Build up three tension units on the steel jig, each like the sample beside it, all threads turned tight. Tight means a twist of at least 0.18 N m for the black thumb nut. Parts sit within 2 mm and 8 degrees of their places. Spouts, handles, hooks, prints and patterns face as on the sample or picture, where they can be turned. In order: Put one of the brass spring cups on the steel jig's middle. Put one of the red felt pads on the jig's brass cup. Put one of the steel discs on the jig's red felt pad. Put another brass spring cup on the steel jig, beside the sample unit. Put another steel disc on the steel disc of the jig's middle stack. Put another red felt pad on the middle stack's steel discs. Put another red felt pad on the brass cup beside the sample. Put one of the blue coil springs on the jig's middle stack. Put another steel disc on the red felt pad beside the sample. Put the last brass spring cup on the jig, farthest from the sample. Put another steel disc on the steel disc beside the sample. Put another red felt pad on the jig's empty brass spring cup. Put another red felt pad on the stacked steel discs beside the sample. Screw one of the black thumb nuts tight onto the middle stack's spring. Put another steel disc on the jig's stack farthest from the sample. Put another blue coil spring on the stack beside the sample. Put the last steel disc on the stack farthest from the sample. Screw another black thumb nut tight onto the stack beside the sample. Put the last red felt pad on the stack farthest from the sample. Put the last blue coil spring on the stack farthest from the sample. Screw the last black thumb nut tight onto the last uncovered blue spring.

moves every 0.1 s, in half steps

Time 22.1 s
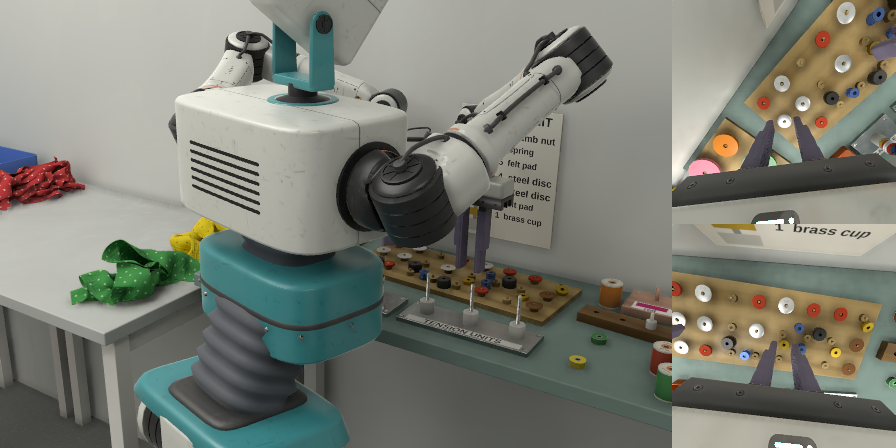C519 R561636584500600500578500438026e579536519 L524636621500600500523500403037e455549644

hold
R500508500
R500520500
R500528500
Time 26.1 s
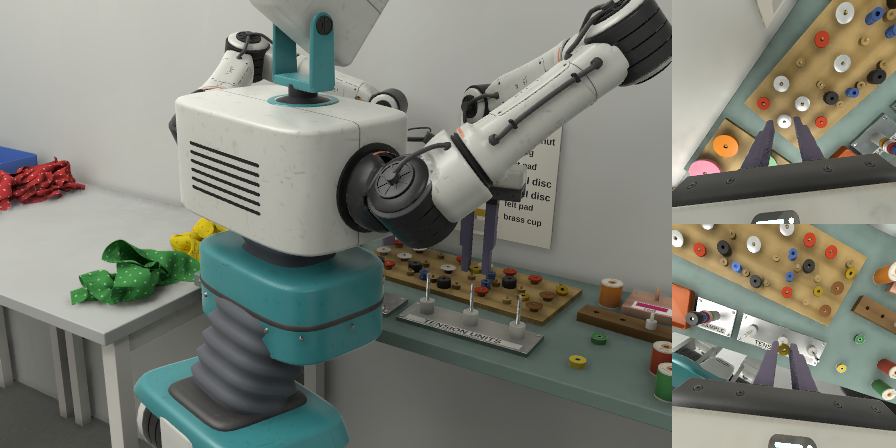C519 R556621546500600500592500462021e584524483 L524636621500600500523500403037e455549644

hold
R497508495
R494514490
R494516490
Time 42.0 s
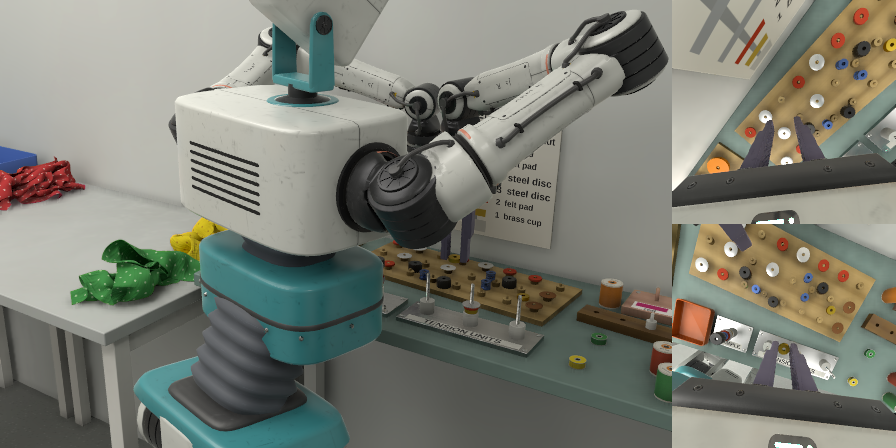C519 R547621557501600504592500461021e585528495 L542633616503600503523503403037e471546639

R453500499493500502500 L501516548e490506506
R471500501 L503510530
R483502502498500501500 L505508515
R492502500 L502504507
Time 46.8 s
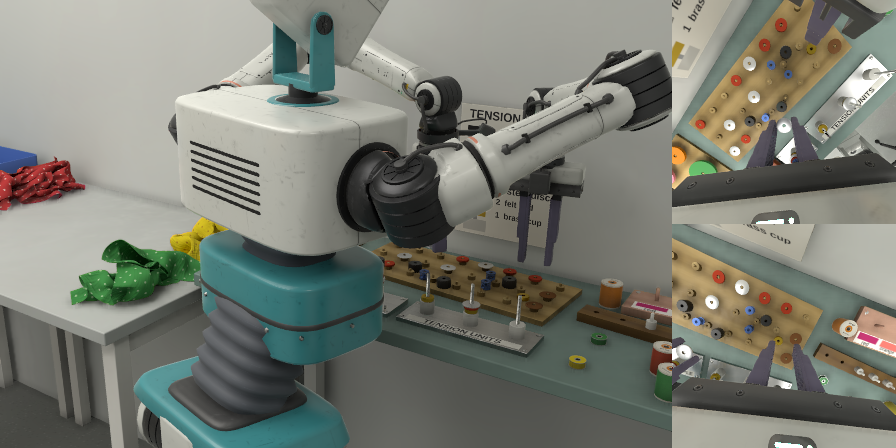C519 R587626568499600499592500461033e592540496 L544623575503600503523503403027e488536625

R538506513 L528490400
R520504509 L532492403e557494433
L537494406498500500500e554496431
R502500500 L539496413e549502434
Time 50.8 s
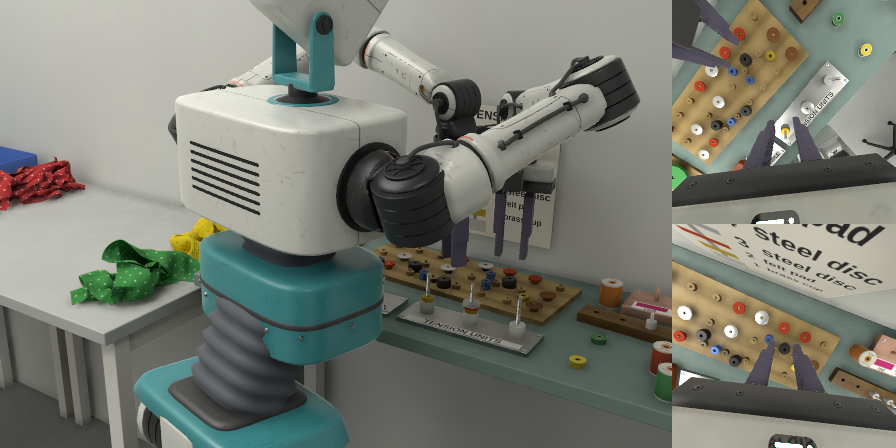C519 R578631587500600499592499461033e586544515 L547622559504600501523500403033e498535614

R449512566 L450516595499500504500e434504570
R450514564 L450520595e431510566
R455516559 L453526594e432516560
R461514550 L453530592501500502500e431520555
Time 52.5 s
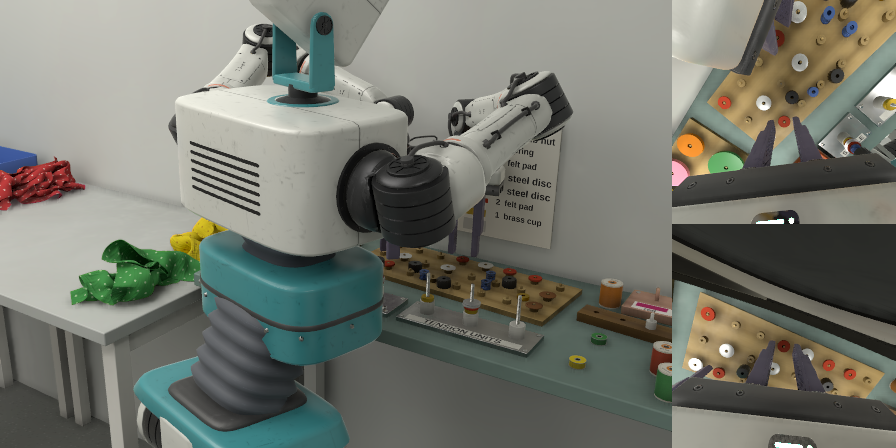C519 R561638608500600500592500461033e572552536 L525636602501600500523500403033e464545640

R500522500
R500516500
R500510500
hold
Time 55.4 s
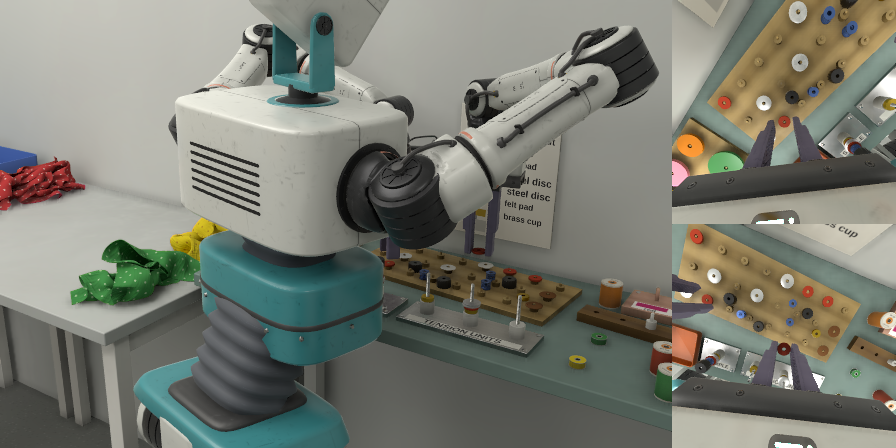C519 R561622567500600501592500462024e587533499 L525636602501600500523500403033e464545640

R481492401e508482422
R480498419e506490440
R481502440e504496458
R488502464
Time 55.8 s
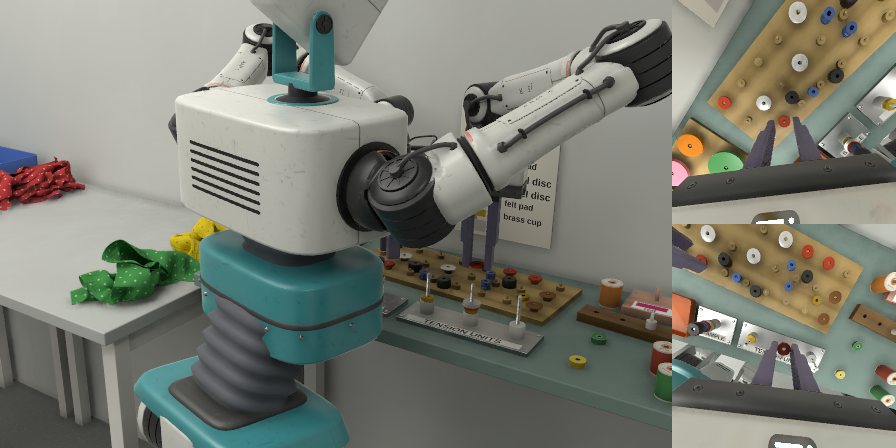C519 R557621549500600501592500461024e589530485 L525636602501600500523500403033e464545640

R493502480
R496502491
hold
hold
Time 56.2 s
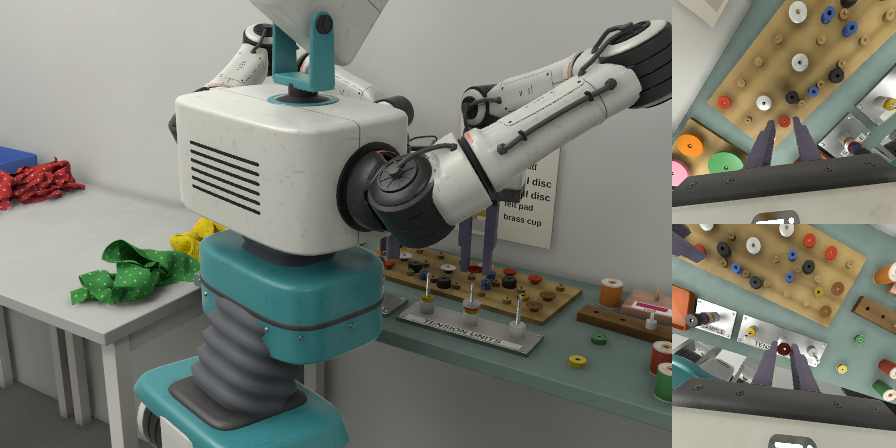C519 R556622546500600500592500461024e589530483 L525636602501600500523500403033e464545640

R498508493 L500508500
R494514484 L500516500
R495516486 L498522500500498502500
R496516493 L498522500
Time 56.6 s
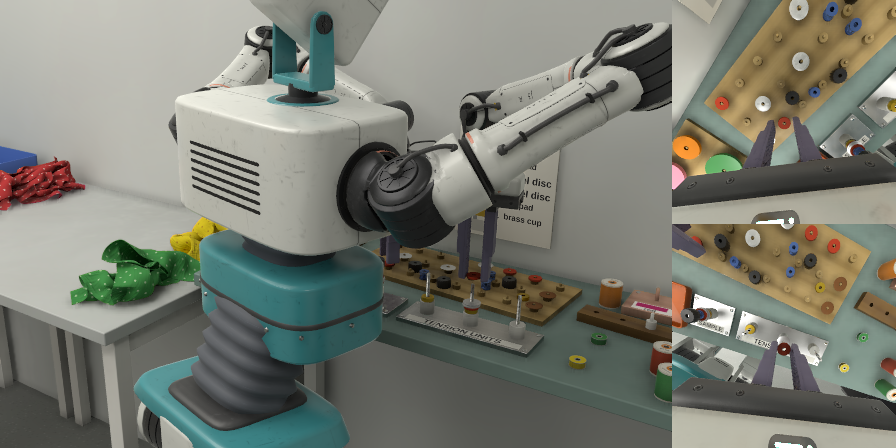C519 R555624544500600500592500461024e590531482 L525639602500600500523500403033e465546641

R499516498 L500518500500500500500
R500516500 L502510500500502500485
R500522500
R500528500
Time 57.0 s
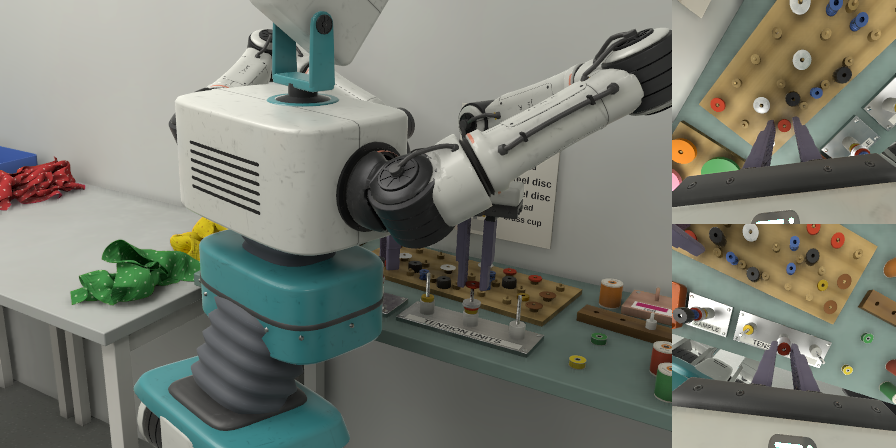C519 R555628544500600500592500461024e590533484 L525642602500600500523500403033e466548641

R500532500
R500530500500498500510e501506513
R500518500500498500509
R500506500500500500500
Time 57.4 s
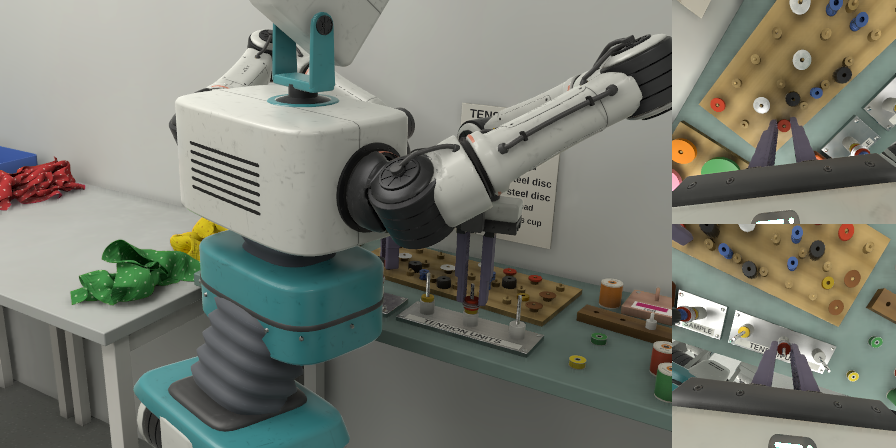C519 R555634543500600500593500462024e591534486 L525642602500600500523500403024e466548641

L500500500500498500493
L500500500500498500504
hold
hold
hold
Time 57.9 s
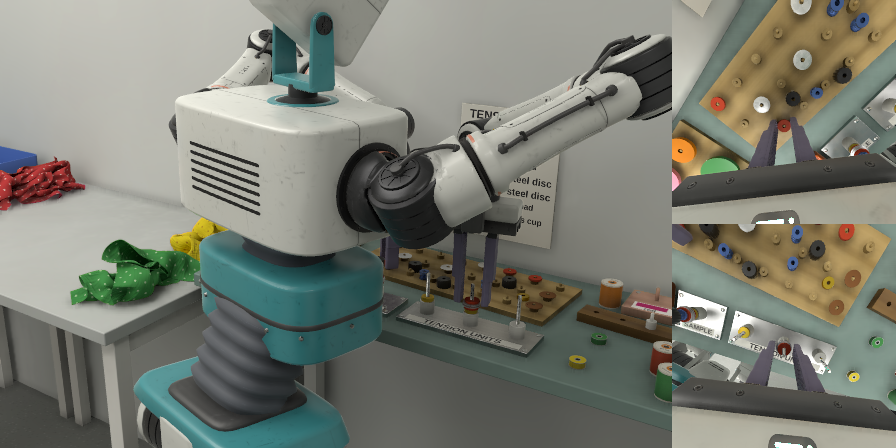C519 R555634544500600500592500462033e591535486 L525642602500600500524500403023e466548641

L500496500
R500498500 L500488500
R500496500 L499478498e492484498
R500484500 L495462485e493474494
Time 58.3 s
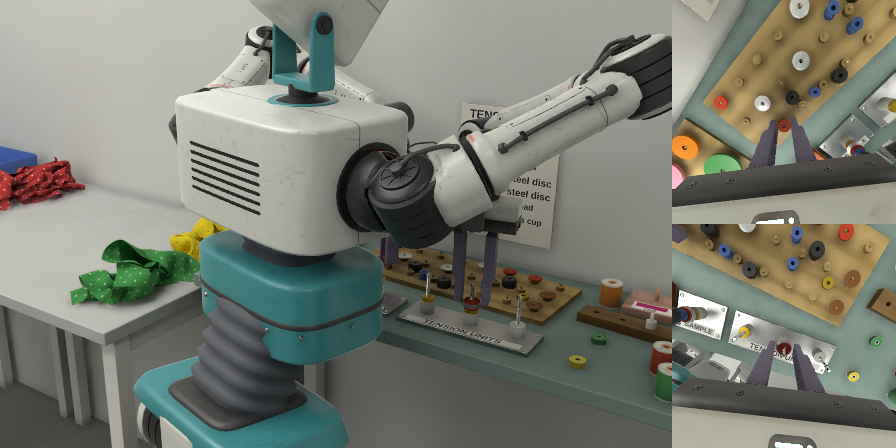C519 R555633544500600500592500462033e591534486 L525638602500600500524500403023e465546641

R502472500 L491448469e494468490
R507462506 L490446448500502500500e508466483
R513462513500500500493 L494454433e524466477
R528476538500496500500 L502462422
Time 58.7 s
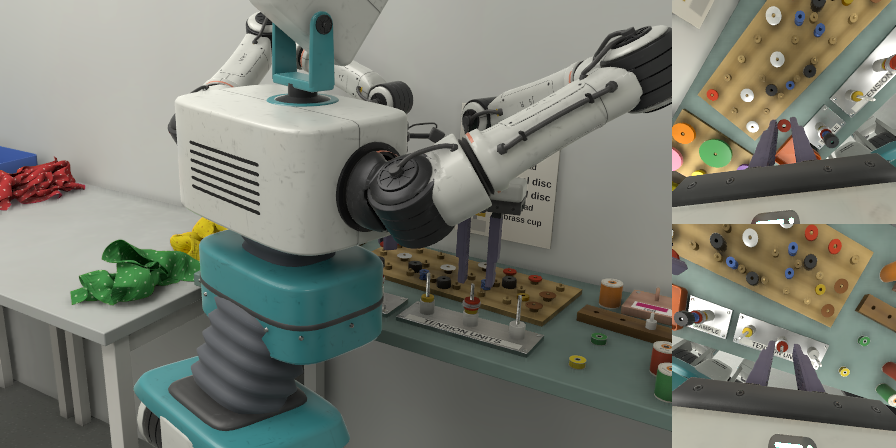C519 R557626546500600500593500462033e590532483 L523627589500600501523501403023e467539637

R540496563500492500500 L511470418
R544512581500488500500 L520476418
R543520588500488498500e498522567 L525480420
R538524589500488498500e493522572 L533484422e562482449
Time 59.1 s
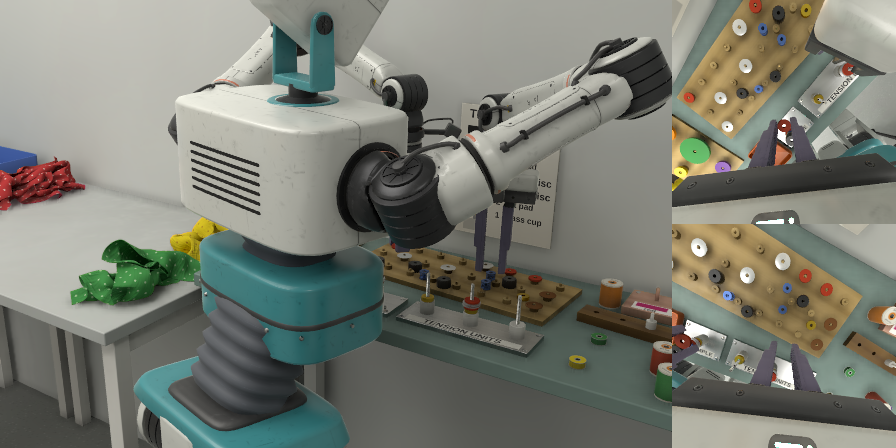C519 R566628564500600499595500470026e590536495 L528622571500600501523501403023e480533628

R532526590502488499500e491528574 L539490425e561486445
R526528589502490499500e487532571 L544494435e557494450
R521528583502490499500e484532568 L544498447e548502456
R510522568502492499500 L537502464
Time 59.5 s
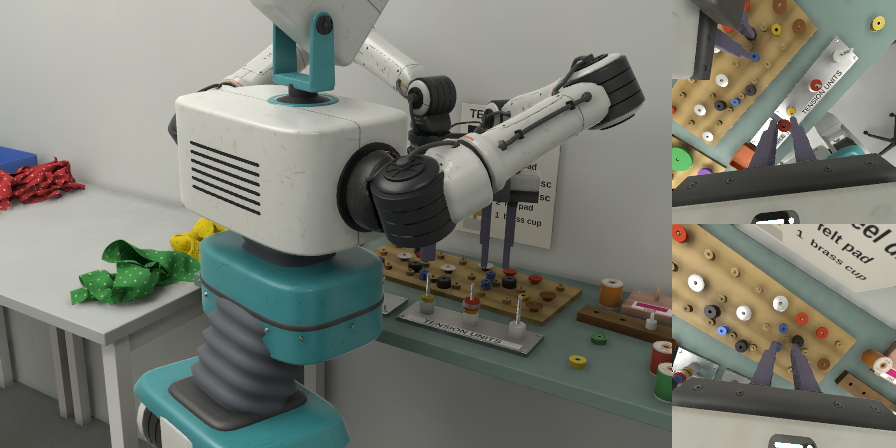C519 R571634582500600499598500478026e587543511 L537621558500600500523500403023e493532616

R505518548502494499500 L528506478
R501510531 L517504488
R500506518 L510504492
L505502497
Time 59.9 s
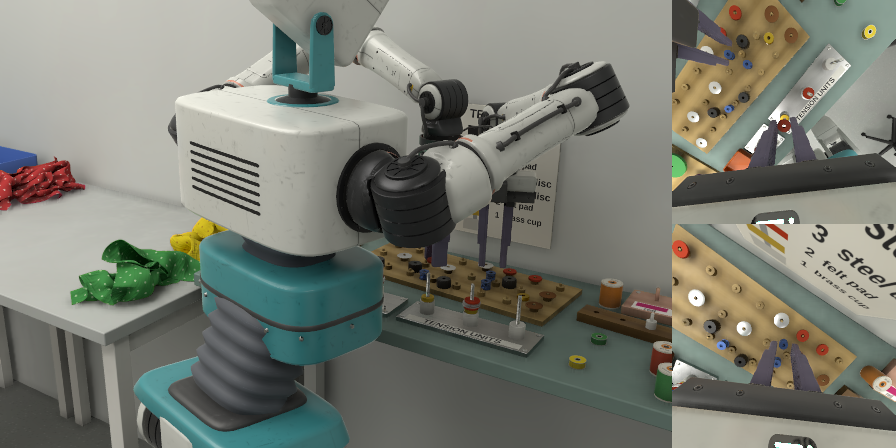C519 R572636588500600500598500480026e585546518 L541622555500600500523500403023e497533613

R500502502 L502500500
R500500500500498500500
R500500500
hold
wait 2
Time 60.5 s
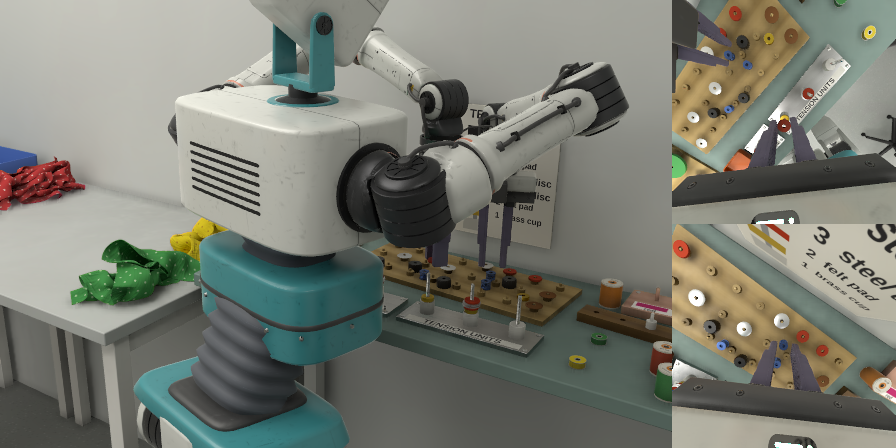C519 R572636588500600500598500481026e585547518 L541622556500600500523500403023e497533613

L492508498
L484516496
L488518497
L494516499
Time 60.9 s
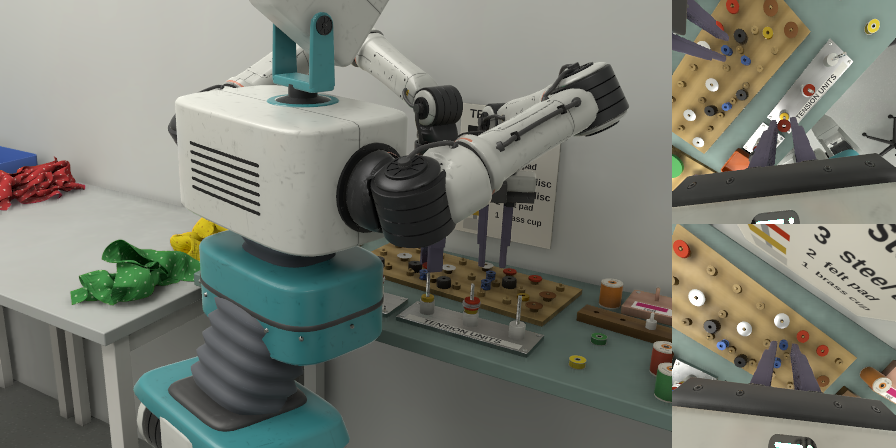C519 R572636588500600500598500481026e585547518 L539624555500600500523500403023e497534613

L496514499
R500502500 L498514500
R500510500 L500520500
R498520500 L500526500
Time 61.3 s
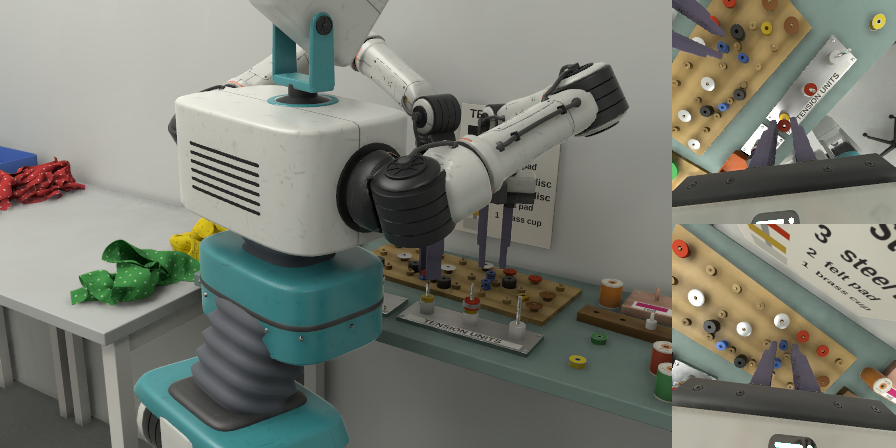C519 R572637588500600500598500481026e585547518 L538628555500600500523500403023e498535613

R498526500 L500532500
R500528500 L500536500
R500522500 L500532500e510508494
R500512500 L500524500
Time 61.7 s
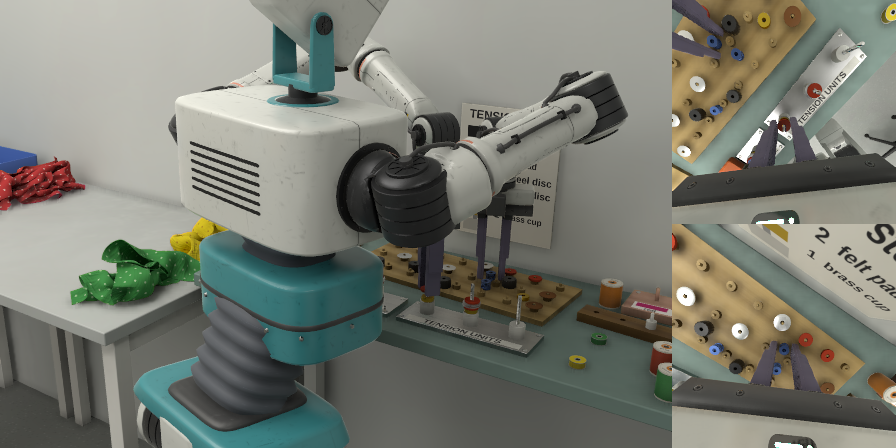C519 R571643588500600500598500481026e585550519 L538635555500600500523500403023e500538613

L500512500
hold
hold
R502500500500502500485 L500500500500500500513
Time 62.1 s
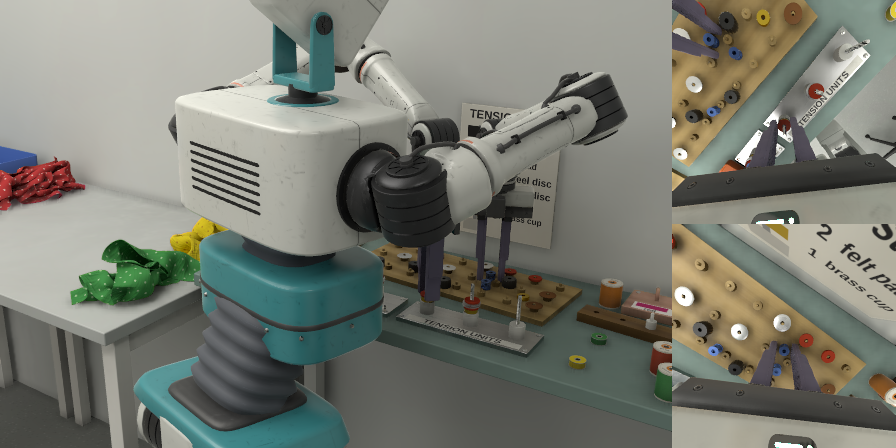C519 R571643588500600500598500481026e585550519 L538637555500600500523500403023e501538613

hold
L500502500
hold
hold
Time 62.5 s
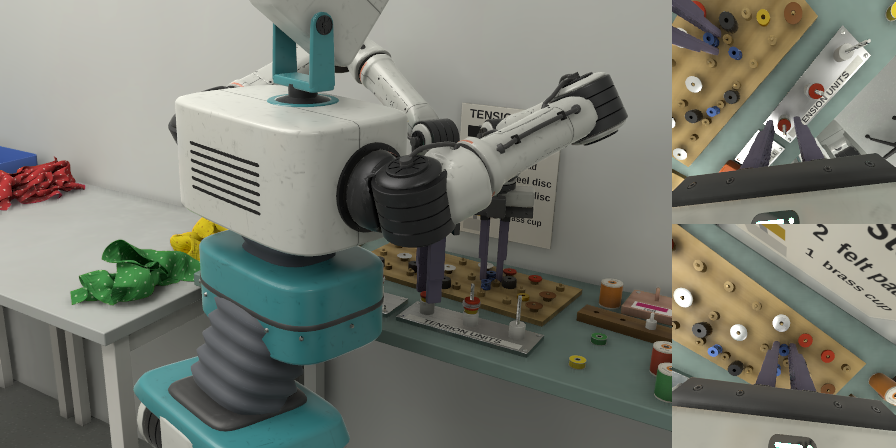C519 R572643588500600500598500480017e586550519 L538637555500600500523500403036e501539613

hold
R498500500500498500493
hold
L500498500
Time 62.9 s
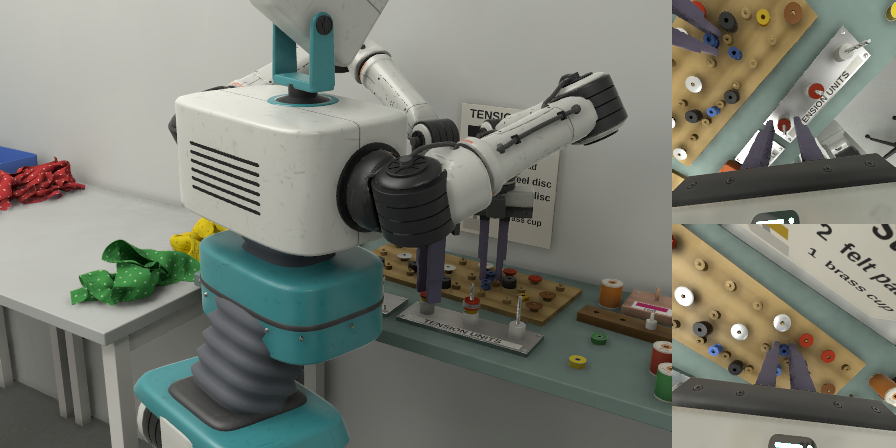C519 R571643588500600500598500481017e585550519 L538637555500600500523500403036e501539613

hold
L500490500
R502498500 L500476500
R502492500 L500460502
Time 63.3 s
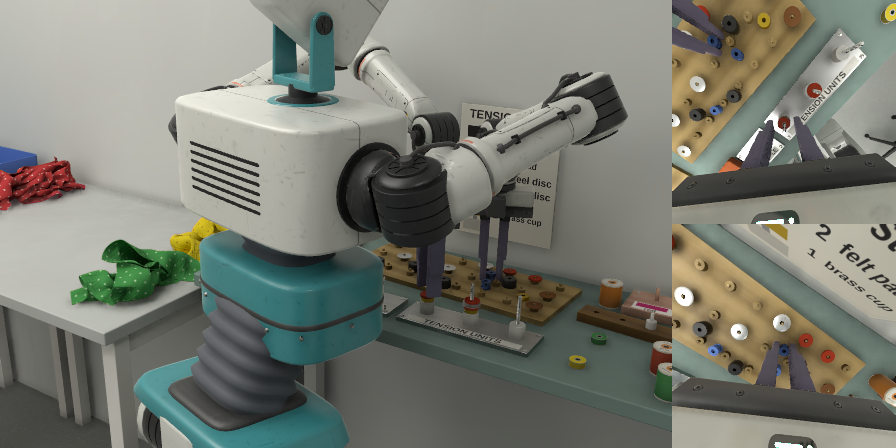C519 R571643588500600500598500481017e585550519 L538633555500600500523500403036e500538613

R500482500 L499446504
R496466493500502500500 L491450519
R493448480500504500500 L481468547
R487442462500506500500 L470488573e442494552
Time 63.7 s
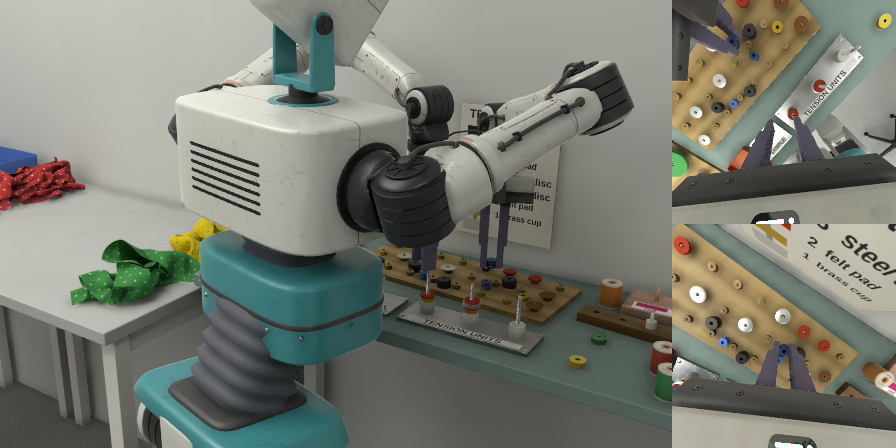C519 R570634585500600501598500479017e586546516 L536624562500600500523500403036e493534618

R479446443500508500500e506452448 L463502588e432500560
R472454428500510502500e508452440 L459512593e427510563
R470464421498512501500 L459518595e426518558
R469472416498510501500 L461522595e424522552
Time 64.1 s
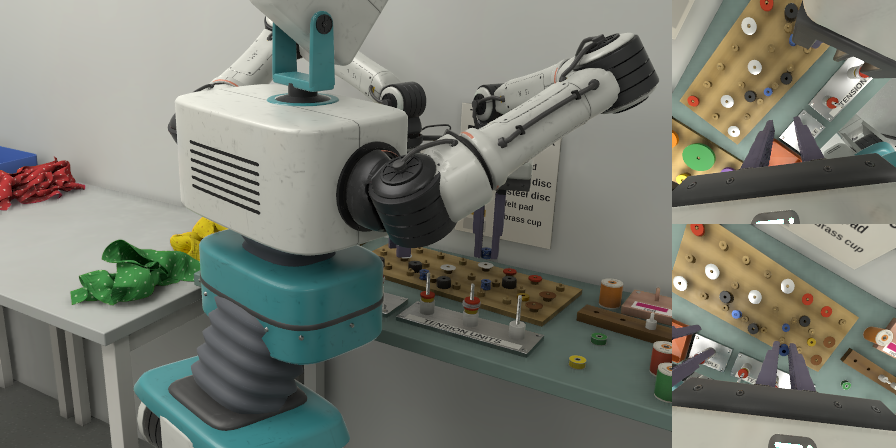C519 R564624569500600501596500471017e588536503 L527627583501600499523499403036e477536631

R469478414498510501500 L461526594e423526545
R470482419498510501500 L462526590e425526540
R471488423498510501500 L465528586e429526532
R475494434498508501500 L470526575
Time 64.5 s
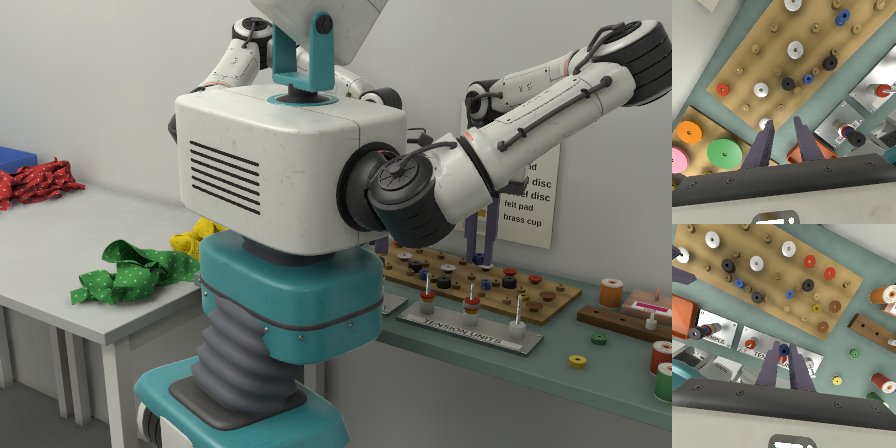C519 R558621552500600501593500464017e589531488 L518633602500600499523499403036e460542640

R481500450498506501500 L476522556
R489502467498504500500 L485514537
R494502480 L492510523
R496502491 L497506512
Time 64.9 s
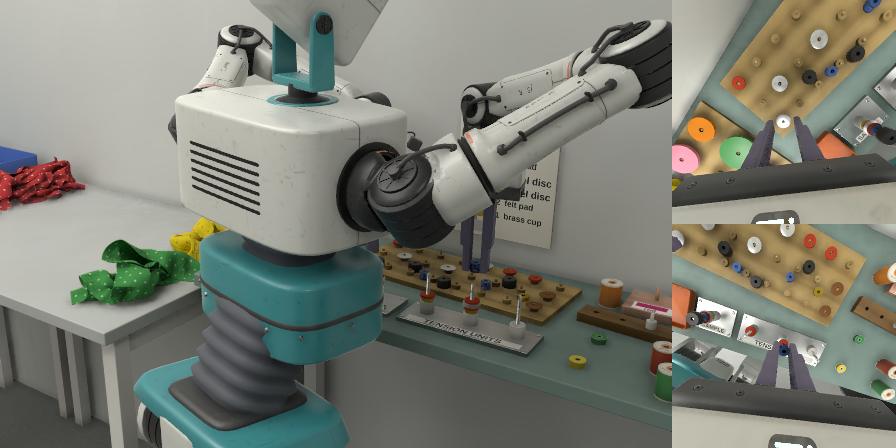C519 R556621546500600500593500462017e589530482 L515636609500600500523500403036e452546643

L499502504
hold
hold
hold
R497508495 L500508498
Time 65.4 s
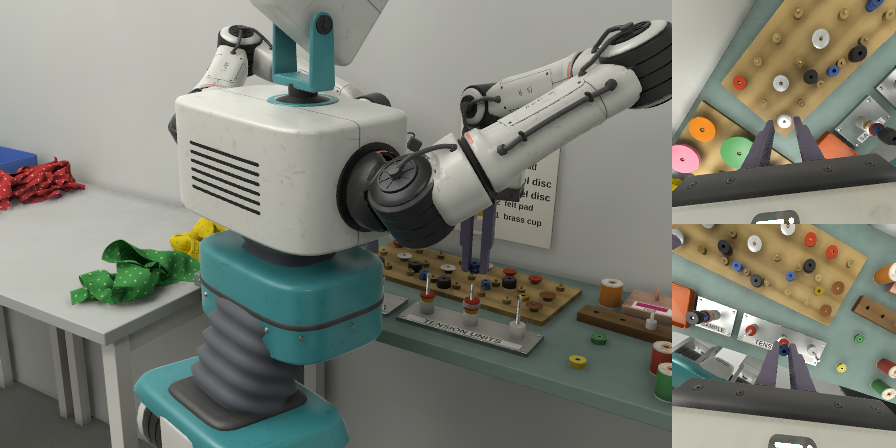C519 R556621545500600500593500462017e589530483 L515636610500600500523500403036e452546643

R496514491 L500516498
R496516491500502500500 L498522500
R498516493 L500522500
R499516498 L500518500
